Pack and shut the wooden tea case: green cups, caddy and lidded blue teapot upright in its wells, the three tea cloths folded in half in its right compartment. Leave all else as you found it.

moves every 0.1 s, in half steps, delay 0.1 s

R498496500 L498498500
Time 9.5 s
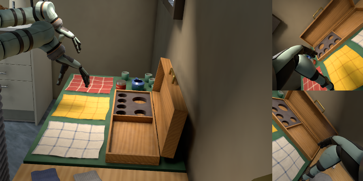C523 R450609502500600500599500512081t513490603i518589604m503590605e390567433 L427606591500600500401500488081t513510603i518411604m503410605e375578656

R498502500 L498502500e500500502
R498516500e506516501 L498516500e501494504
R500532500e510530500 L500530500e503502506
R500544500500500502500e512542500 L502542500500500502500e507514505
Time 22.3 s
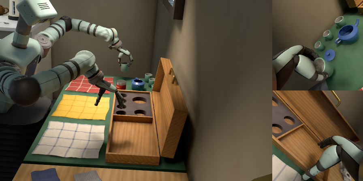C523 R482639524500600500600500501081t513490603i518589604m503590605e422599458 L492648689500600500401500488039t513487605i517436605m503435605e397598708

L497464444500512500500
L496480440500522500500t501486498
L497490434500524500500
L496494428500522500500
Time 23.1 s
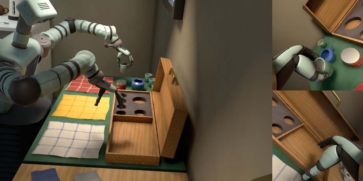C523 R482639524500600500600500501081t513490603i518589604m503590605e422599458 L492643659500600500401500517039t514487605i517435605m503435605e407601705

L496496424500520500500t499490498i500507499m501504499e540506483
L496496424500518500500e544512481
L496498424500518500500t500490499i500506499e547512476
L498498423500520500500e547510474
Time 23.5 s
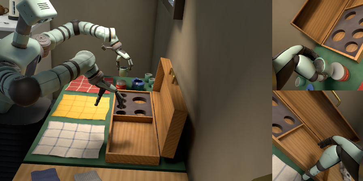C523 R482639524500600500600500501081t513490603i518589604m503590605e422599458 L492643642500600501405500531040t512488604i518436605m504435605e416602701

L496496424498520498500
L496496424498520498500
L496496424500520500500
L496498426500518500500
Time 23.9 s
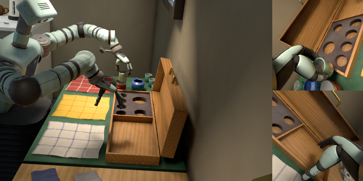C523 R482639524500600500600500501081t513490603i518589604m503590605e422599458 L491643625500600500411500546040t512488604i518436605m504435605e426604695

L496496426500518500500
L496496426498520500500
L496496426498520500500
L496498426500518498500
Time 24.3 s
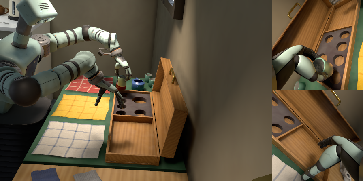C523 R482639524500600500600500501081t513490603i518589604m503590605e422599458 L491643608500600500419500558040t512488604i518436605m504435605e436606686

L496498424500518498500
L496496424500520500500
L496496426500520500500
L496496428498520498500t502489498
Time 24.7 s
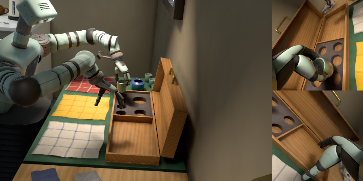C523 R482639524500600500600500501081t513490603i518589604m503590605e422599458 L491643591500600501428499570040t512488604i518436605m504435605e444607674

L495498432498522498500
L496504438500522500500t502488498i499507499m500504499
L500514437500514500500t501490499i500506499
L502522437498506498500
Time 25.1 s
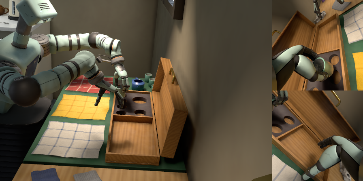C523 R482639524500600500600500501081t513490603i518589604m503590605e422599458 L491645576500600501439499579040t514487604i518436605m504435605e450610662

L502532449t501488499i500507499
L503538465t501486498i499508499
L503528479t501485498i499509499m500505499
L500516490t501488498i499508499m500504499
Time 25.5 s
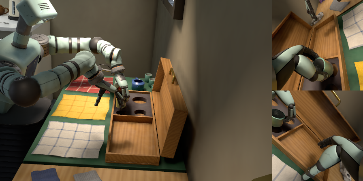C523 R482639524500600500600500501081t513490603i518589604m503590605e422599458 L493653566500600500440500580039t514487604i518436605m504435605e452615654

L497506496500500500500t500490499i500506499
hold
hold
L498496502
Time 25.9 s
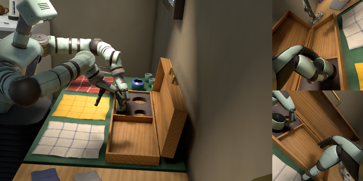C523 R482639524500600500600500501081t513490603i518589604m503590605e421599458 L493654566500600500440500580040t513488605i518436605m504435605e453616654

hold
L499496504
hold
L499496504
